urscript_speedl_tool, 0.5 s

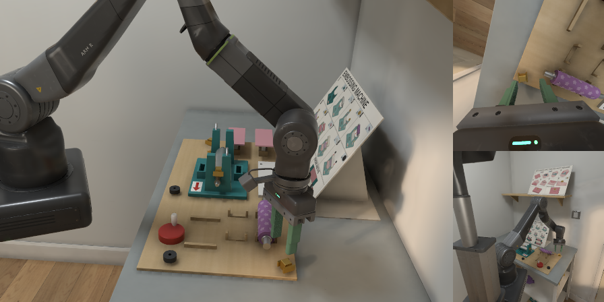R 129 527 695, -1 100 0, -42 0 91, 46. Base. Camera 600, 1 44 90, 100 -3 0

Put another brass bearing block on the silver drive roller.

speedl(in_tool([-0.001, -0.031, 0.015, -0.01, -0.01, -0.03]), a=5)
rq_move(148)
set_base([0.000, 0.000, 0.000])
